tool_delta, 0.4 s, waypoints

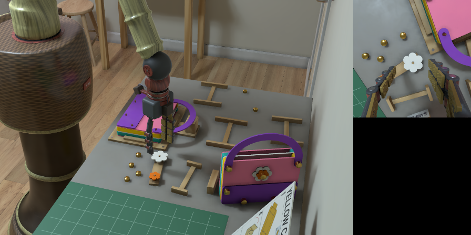R -55 891 1142, 0 100 1, 62 -1 79, 71. Base. Camera 973, 0 57 82, 100 0 0

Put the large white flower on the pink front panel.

R500502545501500498500 B500500500
